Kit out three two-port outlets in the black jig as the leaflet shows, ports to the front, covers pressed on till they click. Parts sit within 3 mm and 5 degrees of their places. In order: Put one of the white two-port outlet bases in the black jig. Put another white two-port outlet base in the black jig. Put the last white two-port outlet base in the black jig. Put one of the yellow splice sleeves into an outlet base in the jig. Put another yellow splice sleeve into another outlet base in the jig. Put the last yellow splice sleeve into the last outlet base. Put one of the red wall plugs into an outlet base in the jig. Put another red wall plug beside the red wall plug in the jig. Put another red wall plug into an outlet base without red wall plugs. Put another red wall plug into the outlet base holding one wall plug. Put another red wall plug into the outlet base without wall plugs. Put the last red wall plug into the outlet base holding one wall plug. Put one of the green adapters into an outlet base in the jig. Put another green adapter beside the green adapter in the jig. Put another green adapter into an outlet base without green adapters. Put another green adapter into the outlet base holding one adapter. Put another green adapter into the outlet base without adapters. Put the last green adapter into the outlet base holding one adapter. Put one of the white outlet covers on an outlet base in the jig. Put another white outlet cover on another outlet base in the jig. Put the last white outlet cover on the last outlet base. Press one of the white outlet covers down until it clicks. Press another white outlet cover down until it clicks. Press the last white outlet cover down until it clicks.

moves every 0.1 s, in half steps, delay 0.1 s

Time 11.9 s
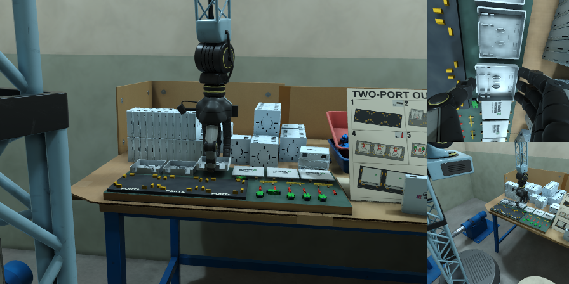C513 R500569510501600506513494599082t500444676i530549678m500549678r470549678e489388482

R512496432
R514498415
R517500406
R517500406
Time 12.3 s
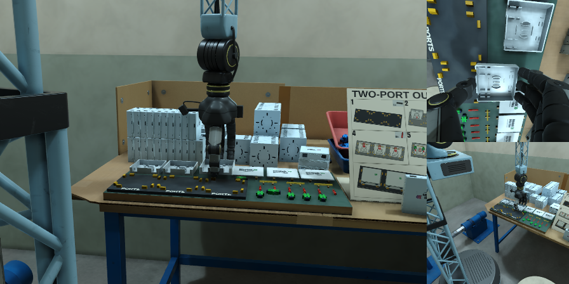C513 R503568495501600506513494599082t500444676i530549678m500549678r470549678e497385478

R516500413
R511502430
R507504449
R503506473
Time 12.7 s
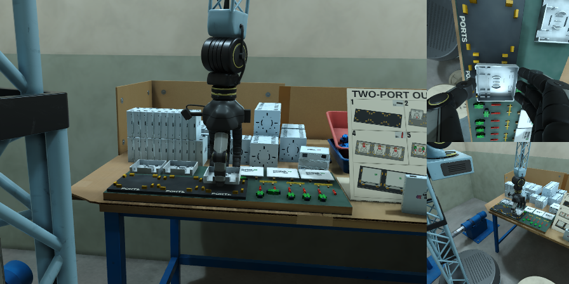C513 R506569478501600506513494599082t500444676i530549678m500549678r470549678e508384472

R502508489
hold
hold
hold
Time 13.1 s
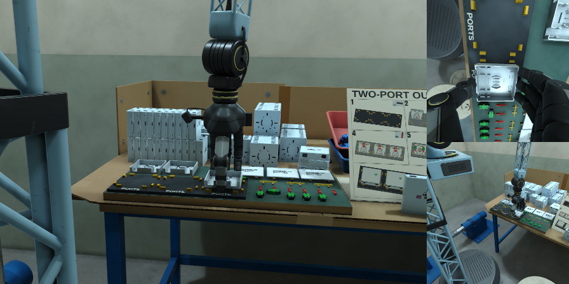C513 R506570475501600506513494599082t500444676i530549678m500549678r470549678e510385471

hold
R499502501
R500506503500500503500
R500510503
R501510501500500503500
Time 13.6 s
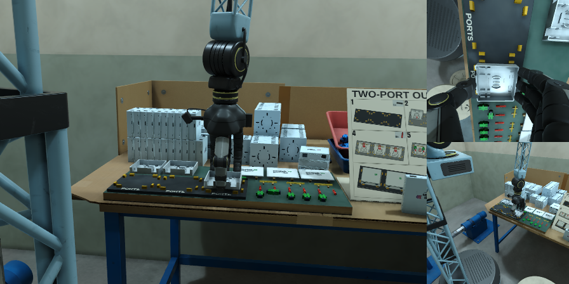C513 R506571476500600506513494599082t500444676i530549678m500549678r470549678e511386470

R500510500
R500510500
hold
hold
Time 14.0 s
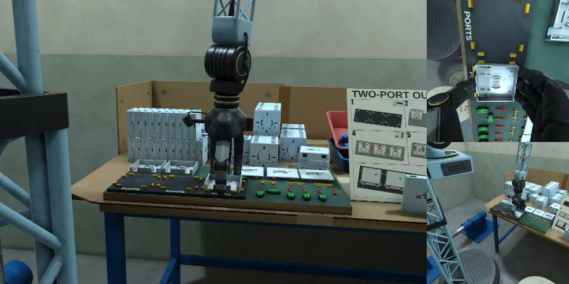C513 R506573476499600506513495599082t500444676i530549678m500549678r470549678e512388470

R500500500
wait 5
Rt500505500i500497500m500497500r500497500
Rt500501500i500499500m500499500r500499500
Rt500499500i500501500m500501500r500501500
hold
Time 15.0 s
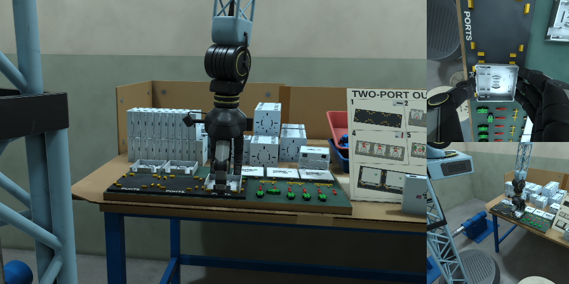C513 R506573476499600506513494599083t500442676i530549678m500549678r470549678e512388470

Rt500499500i500502500m500502500r500501500
Rt500499500r500502500
Rt500495500i500505500m500505500r500505500
Rt500491500i500510500m500510500r500511500
Rt500489500i500510500m500510500
Rt500495500
Rt500500499r500503500
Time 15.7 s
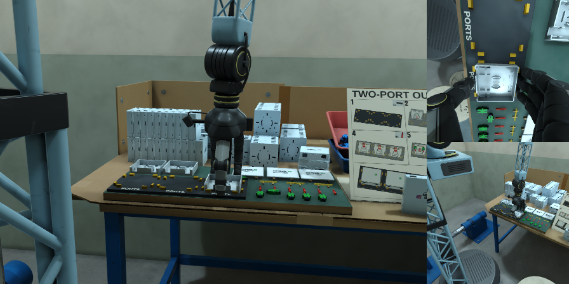C513 R506573476499600506513494599100t500435676i530558679m500558679r470558678e512388470

Rt500503500
R500498500
R500494500
R500486500t500501500
R500476500
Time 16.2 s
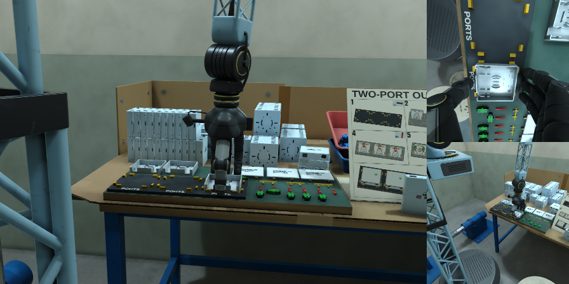C513 R506572476499600506513494599102t500436676i530561679m500561678r470561678e512387470

R497470503
R490470510
R480476525
R466486545
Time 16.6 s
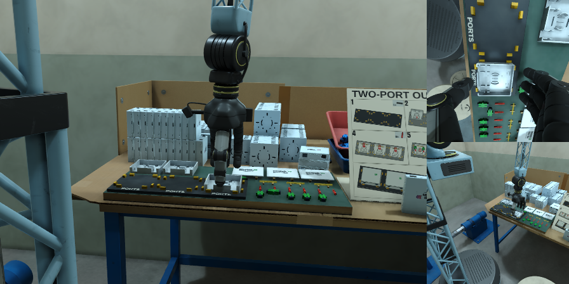C513 R505567477499600506513494599101t500436676i530561679m500561678r470561678e510382469

R454494561
R444498574500500497500
R439498577
R436500580
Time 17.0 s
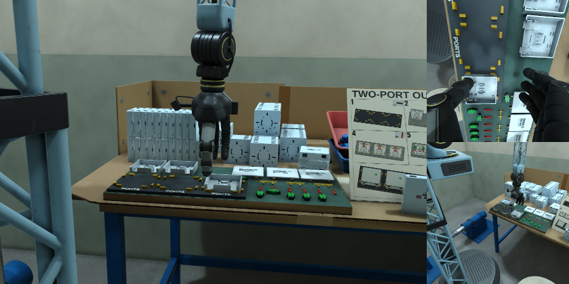C513 R496565489500600506513494599101t500436676i530561679m500561678r470561678e497380476

R439502580
R440502578
R445506570
R456514555
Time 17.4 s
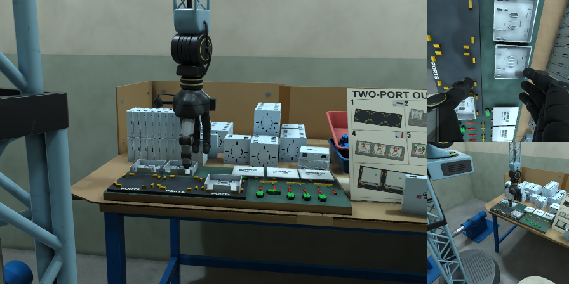C513 R483565507500600506514494599101t500436676i530561679m500561678r470561678e479382484

R473518538501500499500
R488516519
R496510507
hold
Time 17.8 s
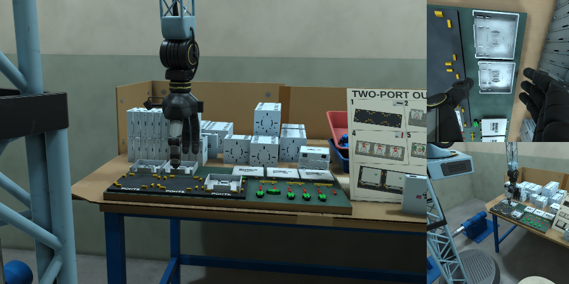C513 R477568515501600506513494599101t500436676i530561679m500561678r470561678e469386488

hold
hold
R499502499
R499506499
